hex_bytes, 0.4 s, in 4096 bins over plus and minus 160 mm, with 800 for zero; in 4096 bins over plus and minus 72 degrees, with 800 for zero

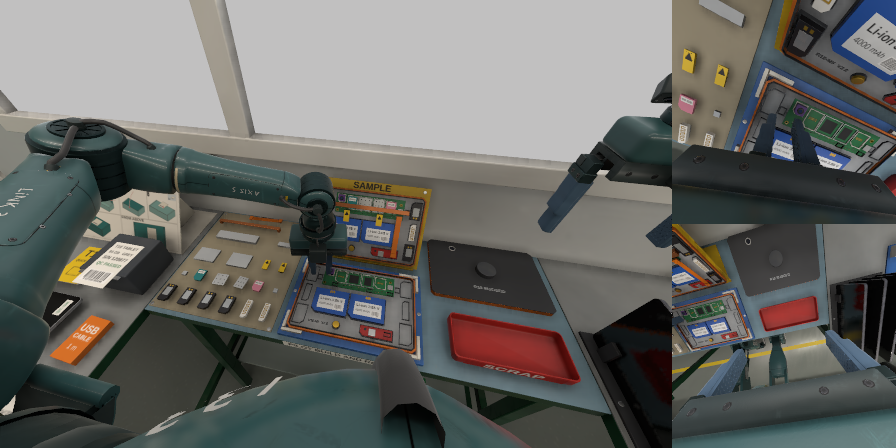R 324 208 214, 0 100 0, 98 0 -21, 110. L -34 461 341, 0 100 1, 100 0 0, 23. Base. Head 12 43. Camera 1266, 0 69 73, 100 0 0

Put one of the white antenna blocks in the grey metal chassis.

8008008008008008000006915C27CF8047FA4C68FD800800800800800
